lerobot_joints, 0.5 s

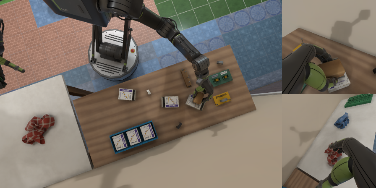R joints 68 54 -47 139 -136 88 -44, 469 -137 327, 52 69 -50, 74 -66 -13, 96, tips 15 -12 123, 21 106 124, 4 106 125, -13 107 122, -28 104 102. L joints -18 39 61 91 40 -63 47, 300 726 79, 60 -9 -80, -15 -99 1, 34, tips 15 -21 124, 24 -70 125, 7 -70 125, -10 -43 56, -22 -42 51. Torso joints 419. Base. Camera 430 421 974, -7 -2 -100, -27 96 0
{"right_j1.pos": 67.9, "right_j2.pos": 53.8, "right_j3.pos": -47.2, "right_j4.pos": 138.7, "right_j5.pos": -136.5, "right_j6.pos": 87.9, "right_j7.pos": -43.8, "right_grip.pos": 100, "right_thumb_x.pos": 14.9, "right_thumb_y.pos": -12.0, "right_thumb_z.pos": 123.1, "right_index_x.pos": 21.1, "right_index_y.pos": 105.7, "right_index_z.pos": 124.2, "right_middle_x.pos": 3.9, "right_middle_y.pos": 106.3, "right_middle_z.pos": 125.3, "right_ring_x.pos": -12.5, "right_ring_y.pos": 106.7, "right_ring_z.pos": 121.6, "right_little_x.pos": -28.2, "right_little_y.pos": 104.4, "right_little_z.pos": 102.2, "left_j1.pos": -17.8, "left_j2.pos": 38.7, "left_j3.pos": 61.2, "left_j4.pos": 91.0, "left_j5.pos": 40.5, "left_j6.pos": -62.6, "left_j7.pos": 47.4, "left_grip.pos": 36, "left_thumb_x.pos": 15.0, "left_thumb_y.pos": -20.5, "left_thumb_z.pos": 124.4, "left_index_x.pos": 24.2, "left_index_y.pos": -69.7, "left_index_z.pos": 125.3, "left_middle_x.pos": 6.6, "left_middle_y.pos": -69.8, "left_middle_z.pos": 125.0, "left_ring_x.pos": -10.1, "left_ring_y.pos": -43.3, "left_ring_z.pos": 55.6, "left_little_x.pos": -22.2, "left_little_y.pos": -42.2, "left_little_z.pos": 50.8, "t1.pos": 419.2, "forward.pos": 0.0, "left.pos": 0.0, "turn_left.pos": 0.0}

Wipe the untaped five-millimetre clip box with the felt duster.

{"right_j1.pos": 67.9, "right_j2.pos": 53.7, "right_j3.pos": -47.2, "right_j4.pos": 138.7, "right_j5.pos": -136.5, "right_j6.pos": 87.9, "right_j7.pos": -43.8, "right_grip.pos": 100, "right_thumb_x.pos": 14.9, "right_thumb_y.pos": -12.0, "right_thumb_z.pos": 123.1, "right_index_x.pos": 21.1, "right_index_y.pos": 105.6, "right_index_z.pos": 124.3, "right_middle_x.pos": 3.9, "right_middle_y.pos": 106.3, "right_middle_z.pos": 125.3, "right_ring_x.pos": -12.6, "right_ring_y.pos": 106.7, "right_ring_z.pos": 121.6, "right_little_x.pos": -28.2, "right_little_y.pos": 104.3, "right_little_z.pos": 102.2, "left_j1.pos": -15.2, "left_j2.pos": 36.9, "left_j3.pos": 56.7, "left_j4.pos": 89.3, "left_j5.pos": 37.3, "left_j6.pos": -59.2, "left_j7.pos": 48.5, "left_grip.pos": 20, "left_thumb_x.pos": 17.3, "left_thumb_y.pos": -50.2, "left_thumb_z.pos": 115.6, "left_index_x.pos": 21.6, "left_index_y.pos": -54.9, "left_index_z.pos": 121.3, "left_middle_x.pos": 5.1, "left_middle_y.pos": -55.4, "left_middle_z.pos": 120.0, "left_ring_x.pos": -10.3, "left_ring_y.pos": -43.5, "left_ring_z.pos": 55.5, "left_little_x.pos": -21.8, "left_little_y.pos": -42.2, "left_little_z.pos": 50.7, "t1.pos": 419.1, "forward.pos": 0.0, "left.pos": 0.0, "turn_left.pos": 0.0}
